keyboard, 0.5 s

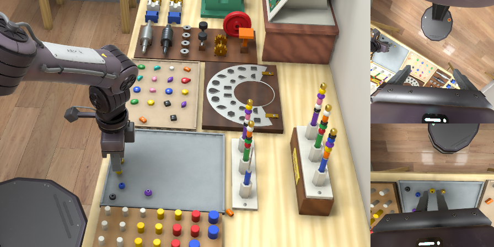R -141 881 791, 0 100 0, -4 0 100, 20. L -278 509 1105, 0 100 0, -42 0 91, 110. Base. Camera 922, 1 69 72, 100 -2 0

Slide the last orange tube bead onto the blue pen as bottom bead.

R> d1 f13
